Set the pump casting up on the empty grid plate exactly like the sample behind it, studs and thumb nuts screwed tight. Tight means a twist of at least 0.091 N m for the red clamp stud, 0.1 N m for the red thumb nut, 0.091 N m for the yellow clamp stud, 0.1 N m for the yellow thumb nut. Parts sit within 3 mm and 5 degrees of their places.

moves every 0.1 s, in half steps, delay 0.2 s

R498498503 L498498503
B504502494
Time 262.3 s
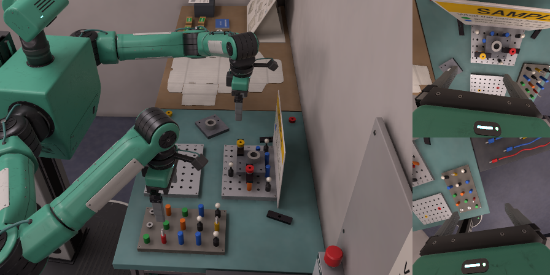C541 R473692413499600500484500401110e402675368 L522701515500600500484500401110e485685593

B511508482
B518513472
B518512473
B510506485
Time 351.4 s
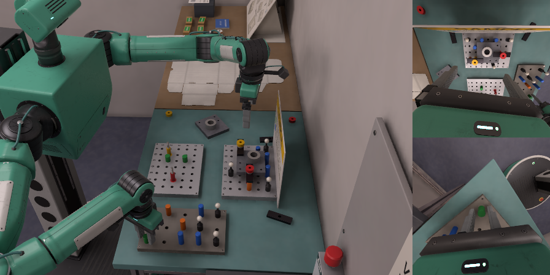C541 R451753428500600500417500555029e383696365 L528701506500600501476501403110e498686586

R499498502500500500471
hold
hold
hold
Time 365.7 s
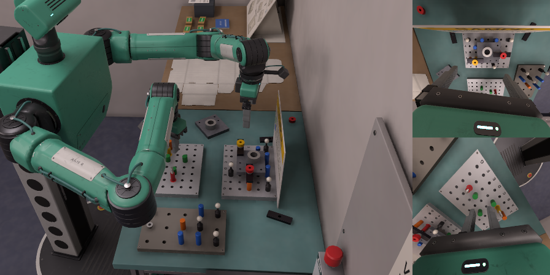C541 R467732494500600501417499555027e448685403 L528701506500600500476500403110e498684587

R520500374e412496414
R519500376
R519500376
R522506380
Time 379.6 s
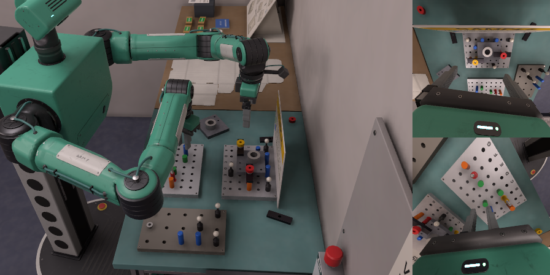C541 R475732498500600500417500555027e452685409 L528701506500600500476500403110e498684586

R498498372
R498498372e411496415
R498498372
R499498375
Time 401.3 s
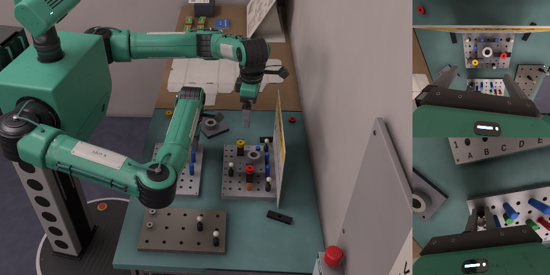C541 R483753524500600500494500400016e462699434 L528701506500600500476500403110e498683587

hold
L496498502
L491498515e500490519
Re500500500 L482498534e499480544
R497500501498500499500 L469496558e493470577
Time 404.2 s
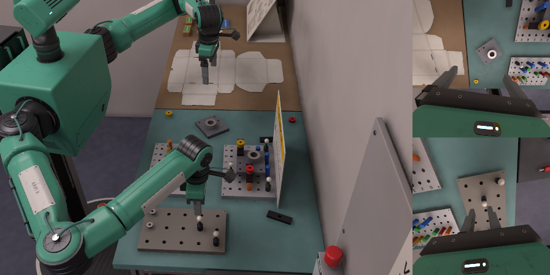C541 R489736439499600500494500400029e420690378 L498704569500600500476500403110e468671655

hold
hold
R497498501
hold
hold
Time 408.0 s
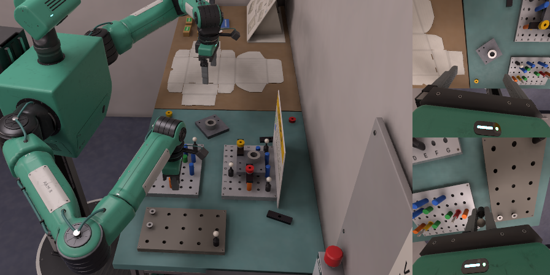C541 R467738472500600500494500400016e434694388 L498703569500600500476500403110e468672655

R441526588
R453544570
R471546541
R487536513
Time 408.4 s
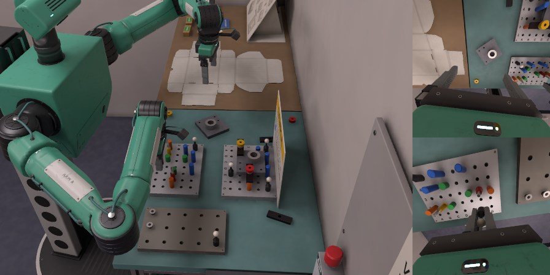C541 R454742492500600500494500400016e446699402 L498703569500600500476500403110e468672655

R495518501
R497504498500500500500
hold
hold
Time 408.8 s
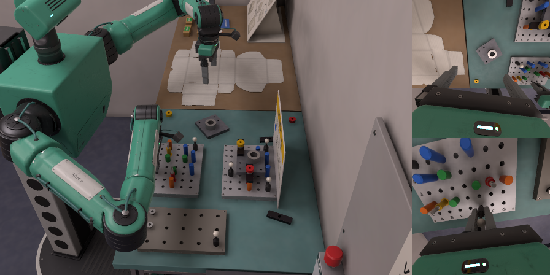C541 R451749496500600500494500400016e447702404 L498703569500600500476500403110e468672655

R498504499
R498510499
R497518498
R497520498
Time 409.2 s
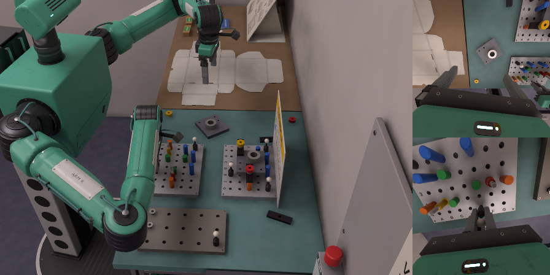C541 R451749496500600500494500400016e447703404 L498703569500600500476500403110e468672655

R498512499
R497504501
hold
hold
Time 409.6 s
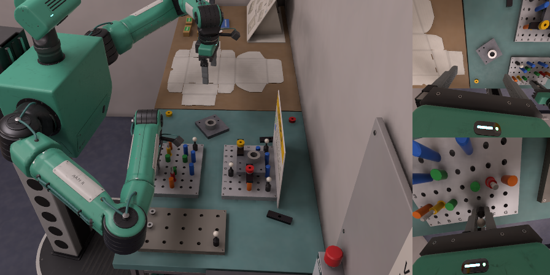C541 R451753496500600500494500400016e446705404 L498703569500600500476500403110e468672655

R498500499500500500510
R498500499500500500509
hold
hold
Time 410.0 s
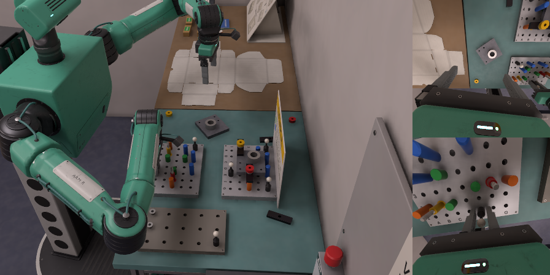C541 R451753496500600500494500400026e446705404 L498703569500600500476500403110e468672655

R497496498
R497482498
R498462499
R498434499
R501412494
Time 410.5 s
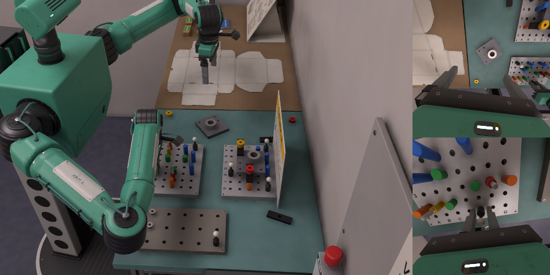C541 R451750496500600500494500400025e447702404 L498703569500600500476500403110e468672655

R520412468
R537426438e463430445
R554454416e444434431
R563480405500500500504
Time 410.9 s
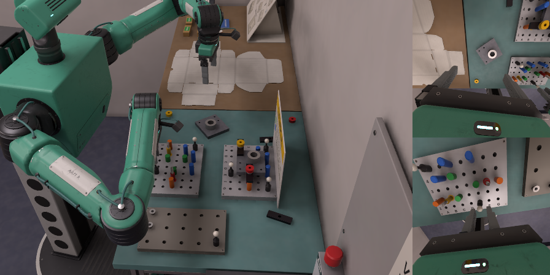C541 R455733491500600500494500400025e444689398 L498704569500600500476500403110e468671655

R565494401
R567498401
R567498401
R566498400
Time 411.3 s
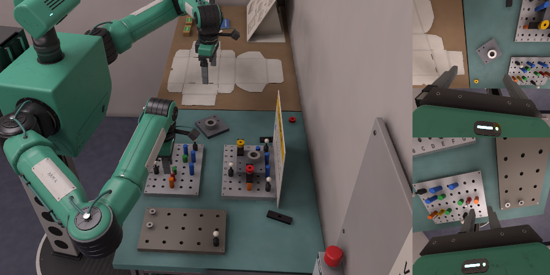C541 R469729470499600500494500400029e431686385 L498703569500600500476500403110e468671655

R566500400
R567500401
R566502402
R565508404e493498496
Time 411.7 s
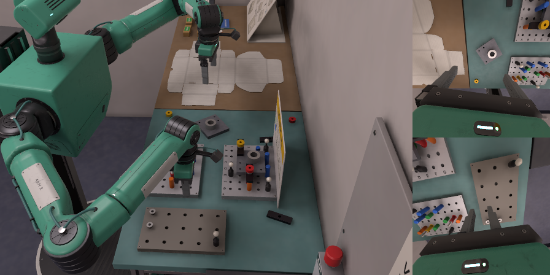C541 R485729448499600500494500400029e423686379 L498703569500600500476500403110e468671655

R557524418e498502499
R544540435
R527542460
R511534486
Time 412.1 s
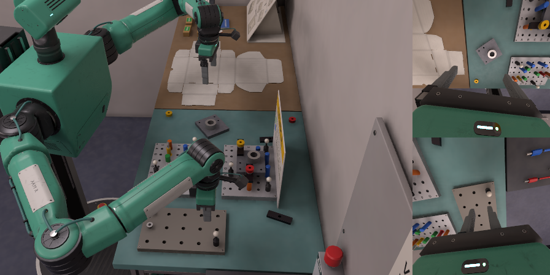C541 R498733429499600500494500400029e421687378 L498703569500600500476500403110e468671655

R501518498
R497506501
hold
hold
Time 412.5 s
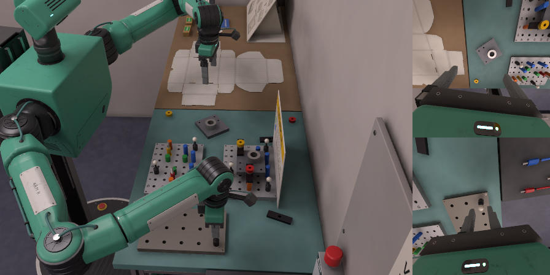C541 R501739425499600500494500400029e420689378 L498703569500600500476500403110e468671655

R499498502
hold
R499498502
R498498503
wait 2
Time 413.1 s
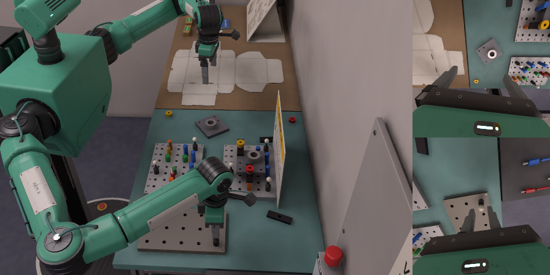C541 R501739425500600499494499400029e421689378 L498703569500600500476500403110e468671655

hold
R498516499
R498536499
R498552499
R498556499
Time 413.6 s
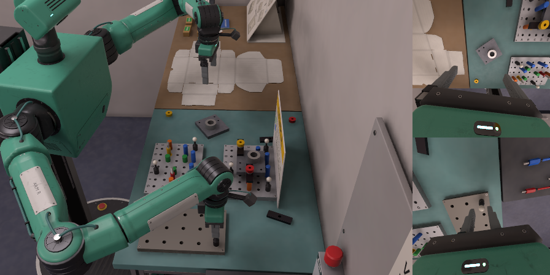C541 R501742425499600500494499400029e421691378 L498703569500600500476500403110e468671655

R497544501
R497528501
R499514502
hold
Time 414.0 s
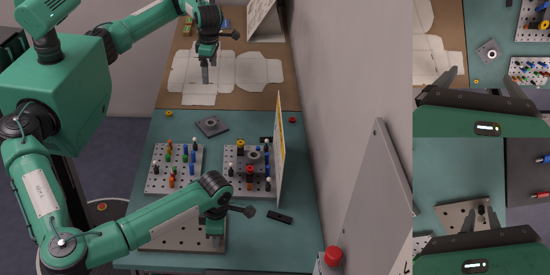C541 R501753425499600500494500400029e420695379 L498703569500600500476500403110e468671655

hold
R498498499500500500471
hold
hold
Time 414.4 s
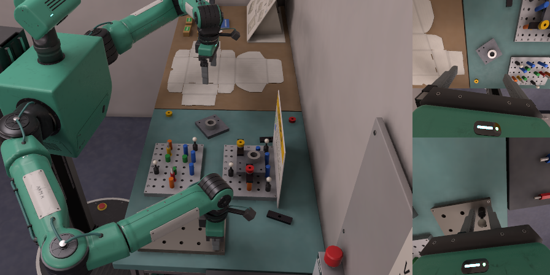C541 R501754425499600499494499400029e420695379 L498703569500600500476500403110e468671655

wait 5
R497498498
hold
hold
hold
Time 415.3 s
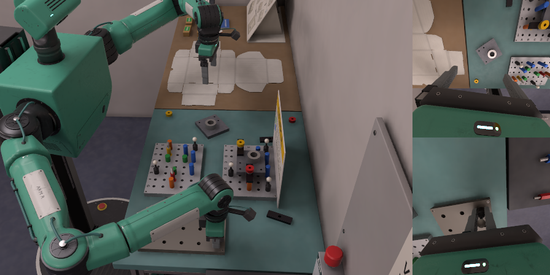C541 R501754425499600499494499400016e420695379 L498703569500600500476500403110e468671655

R497484501
R497470505
R490464524
R479464550
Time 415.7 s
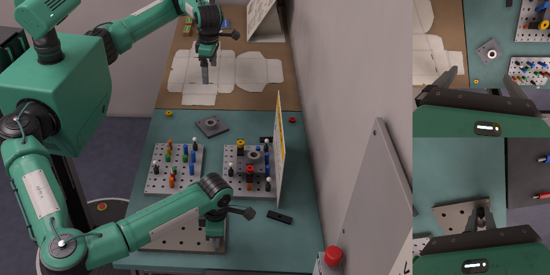C541 R501751425499600500494499400016e420694379 L498703569500600500476500403110e468671655

R468474579
R461488598
R459496606
R458498608e542502530
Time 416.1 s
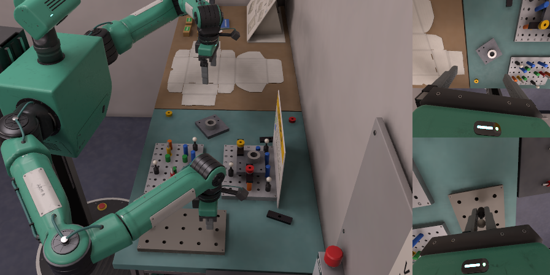C541 R495746441500600499494499400016e424693381 L498703569500600500476500403110e468671655

R457498609
R459498606
R462502596
R467508581
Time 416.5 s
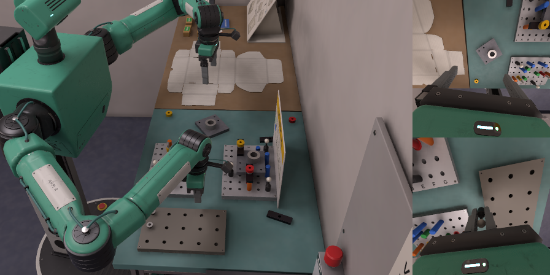C541 R486746465500600499494499400016e434694389 L498703569500600500476500403110e468671655

R478514555
R486516531
R493510512
R496502502
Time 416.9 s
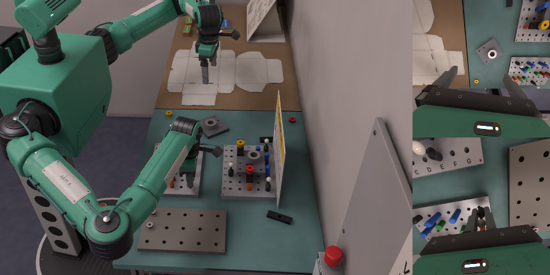C541 R481748479500600499494499400016e440697395 L498703569500600500476500403110e468671655

hold
hold
R498502499
R498510499
R498518499
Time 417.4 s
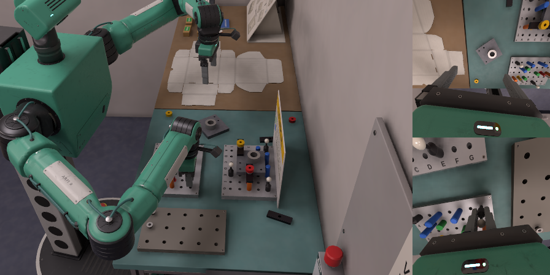C541 R480749479500600500494500400016e441698395 L498703569500600500476500403110e468671655

R498520499
R497514498
hold
hold
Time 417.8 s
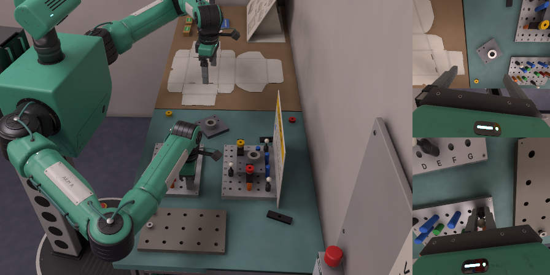C541 R480753479500600500494500400016e440699396 L498703569500600500476500403110e468671655

R498500499500500500510 L497514493500510500460
R498496499500500500509 L496530488500526500460
R497480501 L494544482500548500460
R498458499 L495552481500566500474
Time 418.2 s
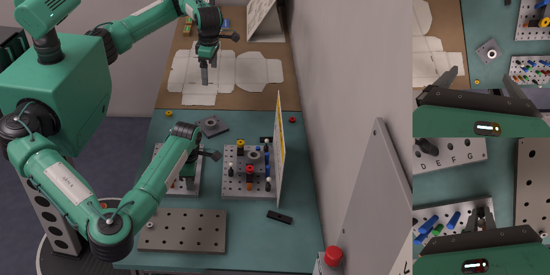C541 R480753479500600500494500400025e440699395 L497707568500600500467500406086e469673655

R500426496 L495556481500574500500
R506404487 L494556480498576499500
R525416455 L493556481498576499500
R549442420 L495554481500576500500e512522488
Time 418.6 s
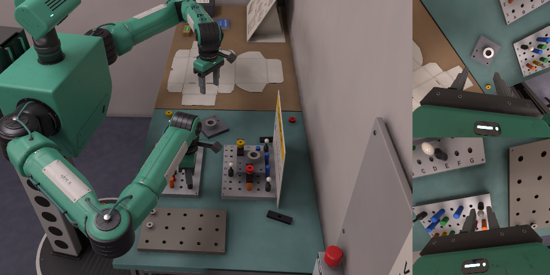C541 R481738478500600500494500400025e441692395 L497720564500600500423500436060e471679653

R562470397 L496554479500576500500e514520485
R568488392 L496556479500576500500e512520488
R568496392 L494558482500576500500
R567498393 L495554485499572497500
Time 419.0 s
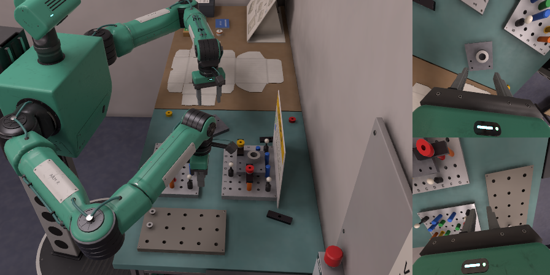C541 R495730457499600500494500400025e434688388 L497733559499600500400499490060e474684650

R564502399e489492491 L496544488498552499500
R556508412 L497534493500530500500
R538514437 L497518498500514500500
R522518464
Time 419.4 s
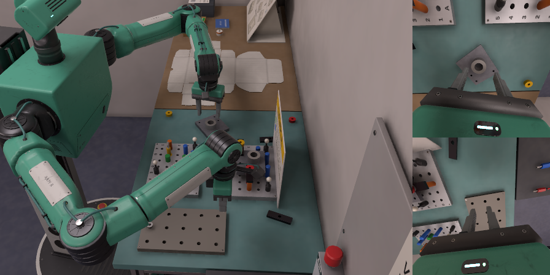C541 R509731435499600500494500400025e431686386 L496743557500600501405499531060e475688648

R509512485
hold
hold
hold
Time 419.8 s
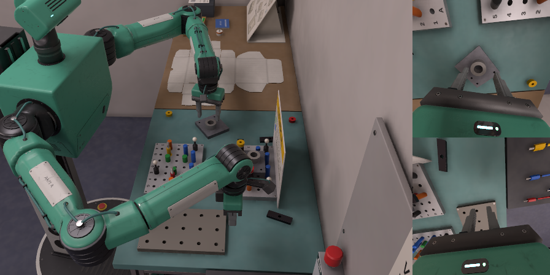C541 R513734430499600500494500400025e431687386 L496744557500600500405500532060e475689648

L505520496
L510540495
L507544497
L500534500
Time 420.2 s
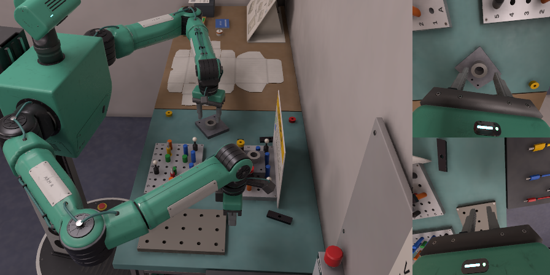C541 R513734430500600499494499400025e431687386 L497749556500600500405499532060e476691647

L497518501
hold
hold
L498498499501500498460
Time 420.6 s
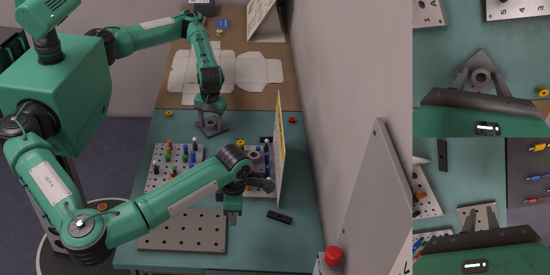C541 R513734431500600499494499400025e431687386 L498754556500600500405499532060e475693647

L498498499501500498460
L498498499500500500460
L497498501498500499490
L497498501498500499490
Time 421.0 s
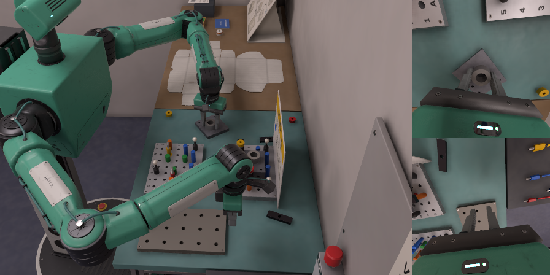C541 R513734431500600499494499400025e431687386 L498754556500600501405500532041e476693647

L497498501500500500490
hold
L500498500
hold
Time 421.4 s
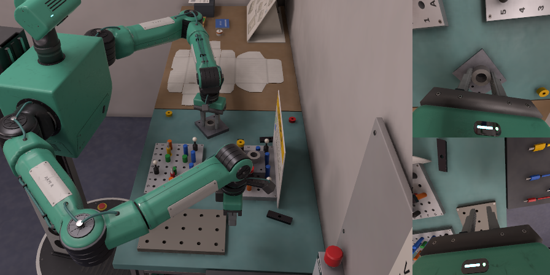C541 R513734431500600499494499400025e431687386 L498754556500600501405500532041e476693647

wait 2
L497484501500498500500
L497466501500492500500
L497442498500466500500
L496424495500440500500
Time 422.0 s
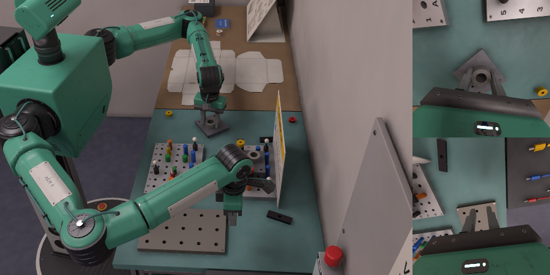C541 R513734431499600499494499400025e431687386 L498751556500600500404500529041e475692647

L492418486501426498500e514466485
L485422475501422498500
L475434457500420500500
L468452441500420500500
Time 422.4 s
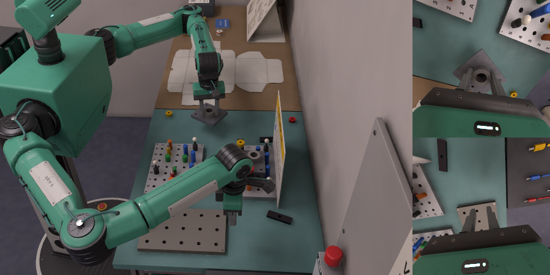C541 R513734431500600499494499400025e431687386 L496734553501600500403501477041e478685645

L463470430500420500500e541484433
L460484427500420500500e539482428
L459494426500420500500
L460496427500418500500
